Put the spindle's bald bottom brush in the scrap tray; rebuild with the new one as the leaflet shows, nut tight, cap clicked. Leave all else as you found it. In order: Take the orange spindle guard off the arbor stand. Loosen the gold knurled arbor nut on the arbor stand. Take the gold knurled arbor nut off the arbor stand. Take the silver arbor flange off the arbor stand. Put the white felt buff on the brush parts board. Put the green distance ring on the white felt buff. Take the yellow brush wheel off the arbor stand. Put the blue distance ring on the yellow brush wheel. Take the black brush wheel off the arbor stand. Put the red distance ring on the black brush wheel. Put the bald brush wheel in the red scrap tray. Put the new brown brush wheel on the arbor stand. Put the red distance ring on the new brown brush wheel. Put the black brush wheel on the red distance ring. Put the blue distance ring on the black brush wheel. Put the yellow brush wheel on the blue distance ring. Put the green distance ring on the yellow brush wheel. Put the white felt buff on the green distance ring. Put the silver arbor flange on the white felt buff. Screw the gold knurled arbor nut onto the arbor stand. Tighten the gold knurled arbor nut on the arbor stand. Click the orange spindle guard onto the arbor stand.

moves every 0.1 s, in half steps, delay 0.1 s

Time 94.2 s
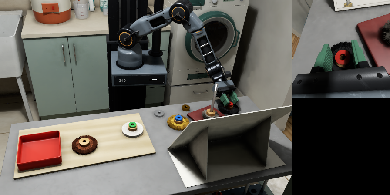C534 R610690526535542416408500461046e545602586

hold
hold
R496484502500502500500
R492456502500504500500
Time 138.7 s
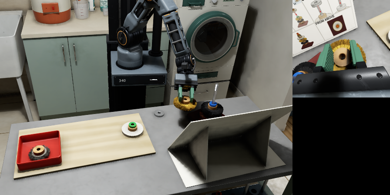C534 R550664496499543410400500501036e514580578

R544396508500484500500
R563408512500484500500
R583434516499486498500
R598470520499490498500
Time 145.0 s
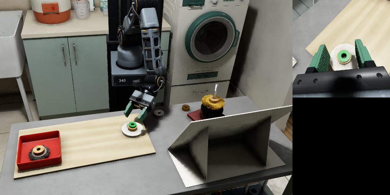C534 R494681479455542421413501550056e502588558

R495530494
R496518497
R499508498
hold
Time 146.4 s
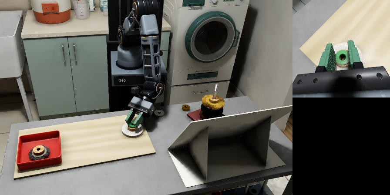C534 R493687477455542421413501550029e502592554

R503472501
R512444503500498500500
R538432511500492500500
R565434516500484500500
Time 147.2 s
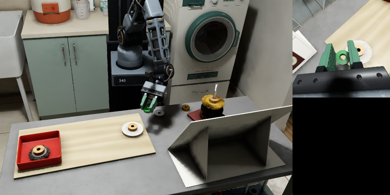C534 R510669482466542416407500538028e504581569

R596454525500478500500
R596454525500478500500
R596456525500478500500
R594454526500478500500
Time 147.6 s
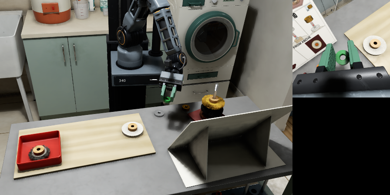C534 R531659488480542411403500522028e507577578

R596454525500478500500
R596454525502478499500
R599460526500476500500
R600466528500476500500
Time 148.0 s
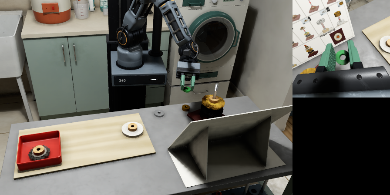C534 R551650494494542410400500507028e508575584

R602478529500478500500
R602490529499480498500
R590500526499484498500
R572504521500488500500
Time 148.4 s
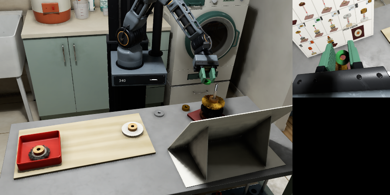C534 R573645500508542410400500491028e513576587

R541504512500492500500
hold
hold
hold
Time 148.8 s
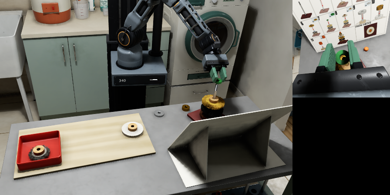C534 R583645503514542410401500485028e517578587

hold
hold
R500506500
R500512500
R500518500
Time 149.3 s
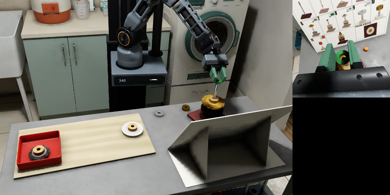C534 R582646503514542410401500485028e517578587

R498522501
R498540501
R500558500
R499566498
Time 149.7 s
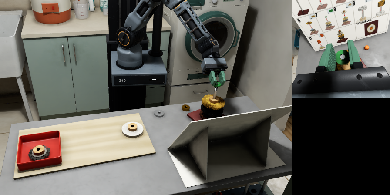C534 R582651503514542410401500485028e519579585

R500564500
R500550500
R500532500
R498514501
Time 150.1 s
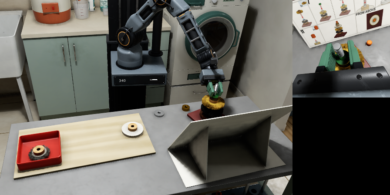C534 R583664503514542410401500485028e525585581

R498506501
hold
hold
R500500500500500500531
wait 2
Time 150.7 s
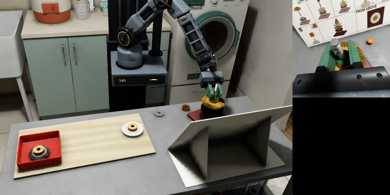C534 R582666503514542410401500485028e526585581

hold
hold
hold
hold
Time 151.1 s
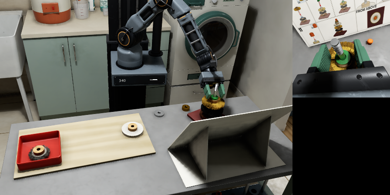C534 R582666503514542410401500485056e526585581

hold
R498488510
R497466526
R484454545500502500500
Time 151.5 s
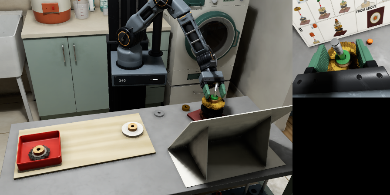C534 R582665504514542410401500485059e526585581

R465460561500504500500
R438476551503508501500
R412490515503514501500
R396504481507518501500
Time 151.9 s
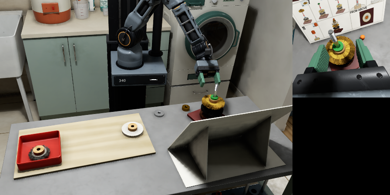C534 R575657515512542410401500487059e518577589

R393512466516518501500
R400516466525516501500
R412518464531512501500
R421520464535512499500
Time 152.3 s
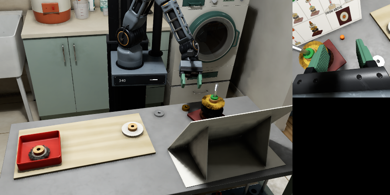C534 R553659509501552414400500499059e508573589

R426518464537510498500
R428518465537510498500
R428518465536510496500
R428520465536510496500
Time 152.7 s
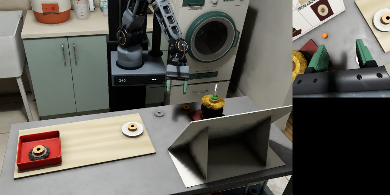C534 R537663501495572431400500507059e501572586

R428518465536510496500
R428518465536510496500
R429518467535508495500
R430518469535508495500
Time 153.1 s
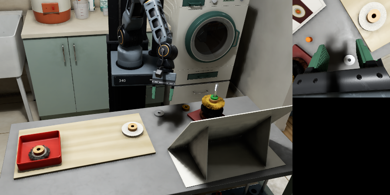C534 R522667493493588453401500515059e497574579

R430518469537508494500
R432518468536508492500
R431518466534508493500
R432532468531510492500
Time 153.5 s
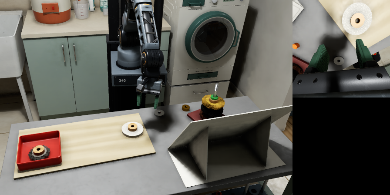C534 R507671486496597478402500520059e493579568

R441556473530508493500
R457570480522506494500
R481574492
R496556500
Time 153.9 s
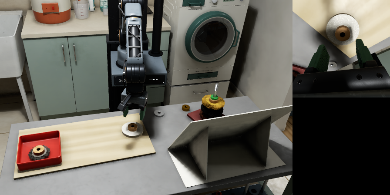C534 R495681480500600499403500526059e488590553

R500526500
hold
R500500500
hold
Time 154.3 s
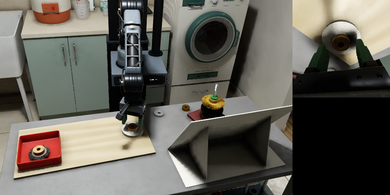C534 R494689480500600499404500527059e488593550

R500512500
R501536502
R501540502
R500522500
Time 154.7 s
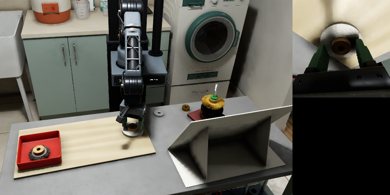C534 R494694480500600500404500527059e488594549

R500504500500500500500
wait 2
R500500500500500500460
R500500500500500500460
R500500500500500500460
hold
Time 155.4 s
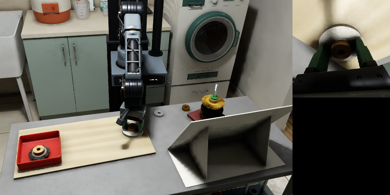C534 R494695480500600500404500527059e488596548

hold
R500500500500500500460
R500500500500500500460
R500500500500500500490
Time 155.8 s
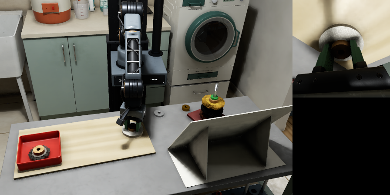C534 R494695480500600500404500527036e489596548

R500500500500500500490
R500500500500500500490
R500484500
R504454500500498500500
R523430507500494500500
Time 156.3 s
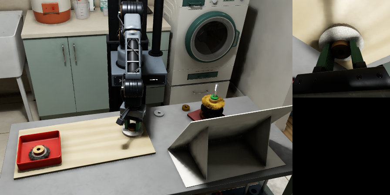C534 R494694480500600500404500527036e488595549

R552422515500490500500
R575428522501486502500
R586436523503484501500
R590440526502482499500
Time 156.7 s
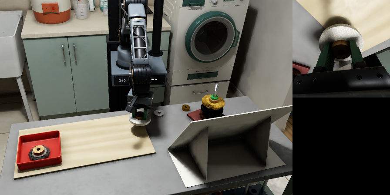C534 R504679483500600499402500520036e492588556

R590440526499482498500
R591440528500482500500
R592442525502484499500
R592442525502482499500
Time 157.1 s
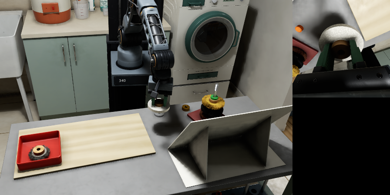C534 R523666489500600499400500507036e499583563

R591440528500482500500
R591440528500482500500
R592444525499484498500
R594452526501484497500
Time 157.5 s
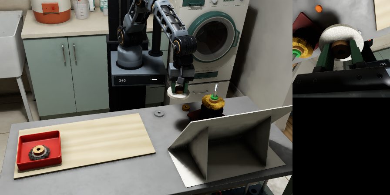C534 R542653495499600500400499494036e505582567

R598462529502484499500
R603476531500486500500
R606492532500488500500
R600502528500490500500
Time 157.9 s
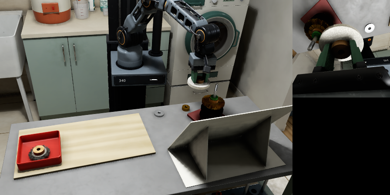C534 R563645502500600500402500482036e513585569

R584508524500492500500
R557506517499494498500
R526502508
hold
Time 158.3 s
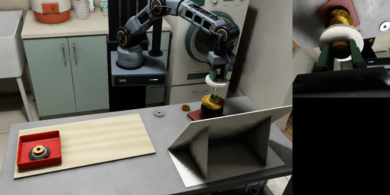C534 R581646507499600500403499476036e523591568

hold
R500500500
R500504500
R500510500
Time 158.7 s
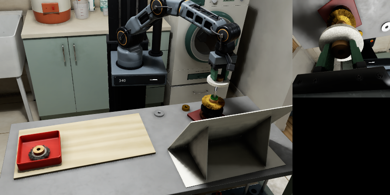C534 R582646507500600499403500476036e523591568

R498518501
R498520501
R500540500
R500576500
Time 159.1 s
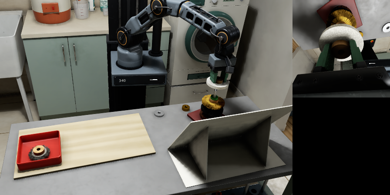C534 R582649507500600500403500476036e523591568

R500586500
R500560500
R500526500
R498508501
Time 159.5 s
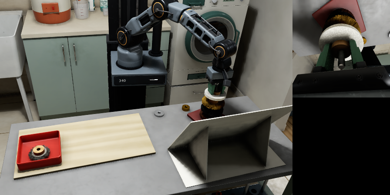C534 R582664507500600500403500476036e525594566

hold
hold
R500502500501500502532
hold
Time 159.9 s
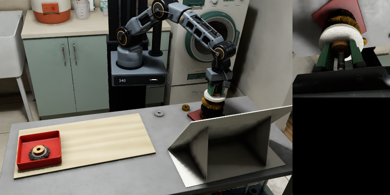C534 R582665507500600499403500476036e525594566

hold
hold
hold
hold
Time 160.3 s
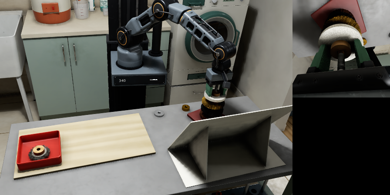C534 R582665507500600500403500476057e525594566

hold
hold
R500494500
R500468500
R497438499
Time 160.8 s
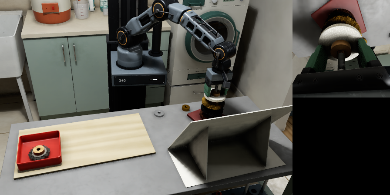C534 R582665507500600500403500476068e525594566

R487418502
R472416502500502500500
R439448507500506500500
R408488512502510499500
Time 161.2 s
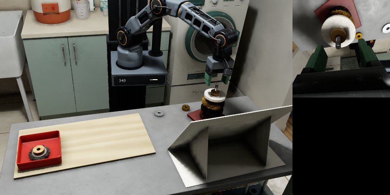C534 R579649508500600500403500477068e522590568

R398524513502510499500
R404546512500508500500
R413564512501508502500
R419574512500508500500
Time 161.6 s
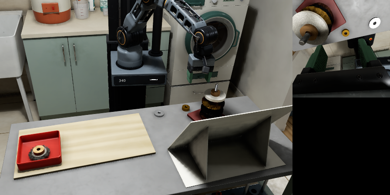C534 R559652510501600500401500483068e510580574

R424578512500508500500
R426580511500506500500
R426580511499506503500
R425580509499508503500
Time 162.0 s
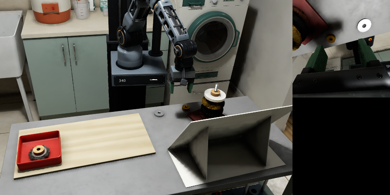C534 R543669512501600500401501489068e504578575

R427582510500508500500
R435584508500506500500
R454578506500504500500
R474568506
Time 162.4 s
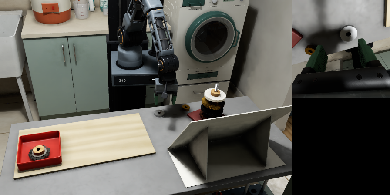C534 R527687514500600500400500494068e502580570

R488542503
hold
hold
hold
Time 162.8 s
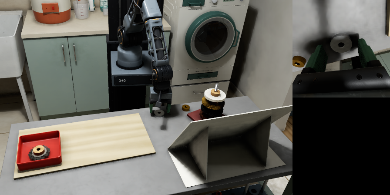C534 R524696514500600500400500495068e502583565

hold
hold
R500520500
R500536500
R500530500
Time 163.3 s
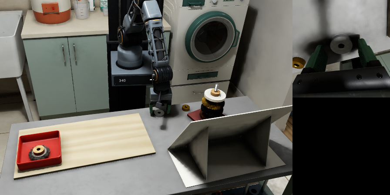C534 R524699514500600500400500495068e502583564

hold
hold
hold
R500500500500500500460
R500500500500500500460
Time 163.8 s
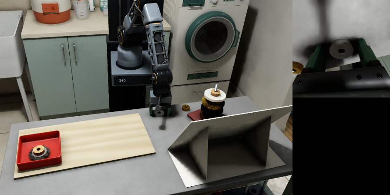C534 R524701514500600500400500495068e503585562

R500500500500500500460
hold
hold
R500500500500500500460
R500500500500500500460
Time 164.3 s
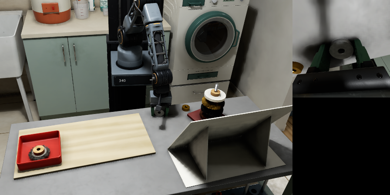C534 R524701514500600500400500495048e503585562

R500500500500500500460
R500494500500500500490
R502470499500500500490
R508440498500500500490
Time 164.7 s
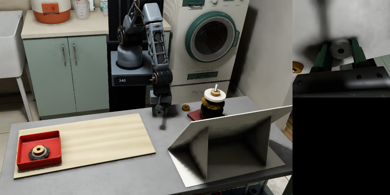C534 R524700514500600500400500495043e503585562

R527418496500498500500
R548412493500494500500
R562414491500492500500
R570416489500492500500
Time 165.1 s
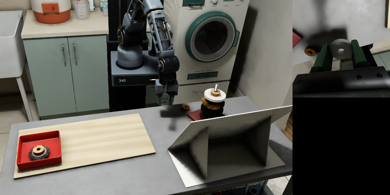C534 R533681513500600499400500491043e503579572

R573418490500492500500
R572418488502492499500
R570418489502490499500
R573422490500490500500
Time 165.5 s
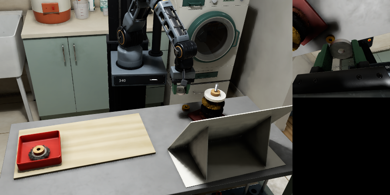C534 R546665511500600500401500486043e505578574

R579428489500492500500
R585436488500492500500
R593458487500492500500
R600478486500494500500
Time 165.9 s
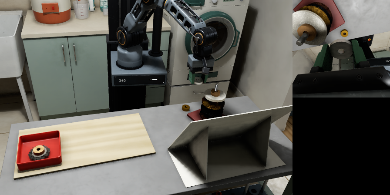C534 R563650509500600500402500479043e511580574

R593496487500496500500
R574504489499496498500
R541504494
R514502498
